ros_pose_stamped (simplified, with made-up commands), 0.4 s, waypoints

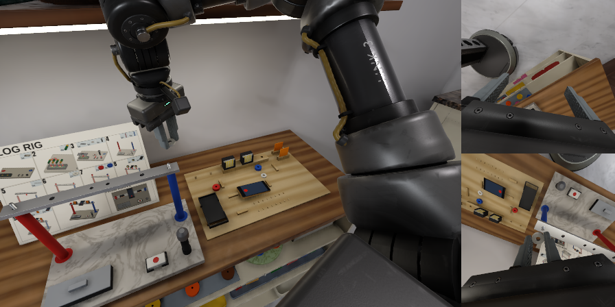R 527 -192 345, 12 -9 -99, -35 93 -12, 23. L 353 412 234, 0 0 -100, 89 46 0, 110. Base. Head -38 38. Camera 117 -52 624, 62 -49 -62, -62 -78 0
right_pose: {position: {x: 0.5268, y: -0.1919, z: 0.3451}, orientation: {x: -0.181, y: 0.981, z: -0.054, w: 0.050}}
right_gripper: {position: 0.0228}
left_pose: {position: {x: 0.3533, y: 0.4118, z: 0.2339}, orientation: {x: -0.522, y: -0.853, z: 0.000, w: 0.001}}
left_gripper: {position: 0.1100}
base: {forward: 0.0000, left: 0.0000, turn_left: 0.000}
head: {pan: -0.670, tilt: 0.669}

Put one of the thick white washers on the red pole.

right_pose: {position: {x: 0.5275, y: -0.1810, z: 0.3565}, orientation: {x: -0.186, y: 0.980, z: -0.055, w: 0.050}}
right_gripper: {position: 0.0168}
left_pose: {position: {x: 0.3538, y: 0.4112, z: 0.2342}, orientation: {x: -0.522, y: -0.853, z: 0.000, w: 0.001}}
